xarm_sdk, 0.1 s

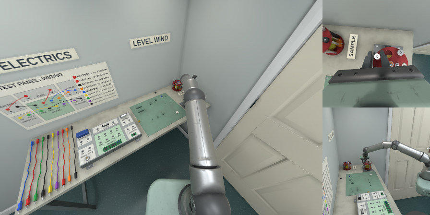R 828 -88 103, 39 -38 -84, -70 -71 0, 23. Head 2 45. Camera 13 153 719, 70 3 -71, 4 -100 0
arm.set_servo_cartesian([827.6, -87.6, 103.4, 179.8, -32.9, -44.4])
arm.set_gripper_position(181)
head.move(2.2, 45.4)

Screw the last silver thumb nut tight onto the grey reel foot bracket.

arm.set_servo_cartesian([826.9, -88.1, 102.7, 180.2, -32.6, -20.1])
arm.set_gripper_position(235)
